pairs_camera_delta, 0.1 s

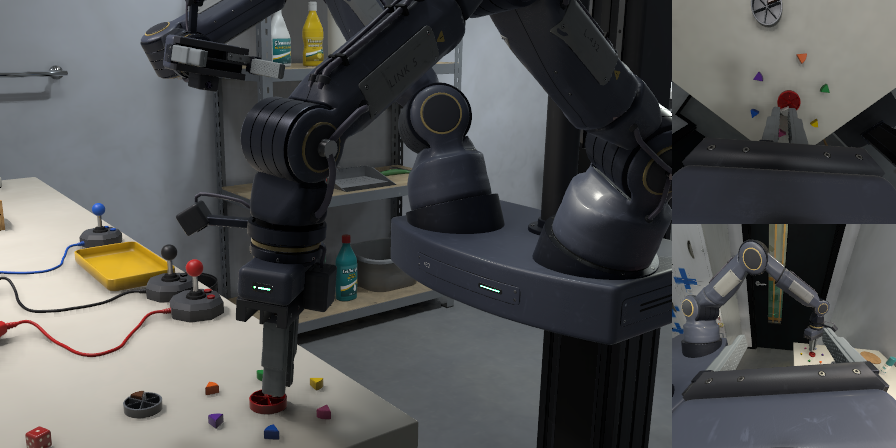R -130 -215 1012, 60 26 -76, -78 -1 -62, 110. L -54 143 703, -7 96 26, 27 -23 94, 11. Camera 1145, -1 -97 -25

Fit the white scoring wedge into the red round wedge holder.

R: position x=+0 y=+0 z=+0 rotation rx=+0.0 ry=+0.0 rz=+0.1 | L: position x=+0 y=+2 z=+0 rotation rx=+0.0 ry=-0.1 rz=-0.2 grip=-2
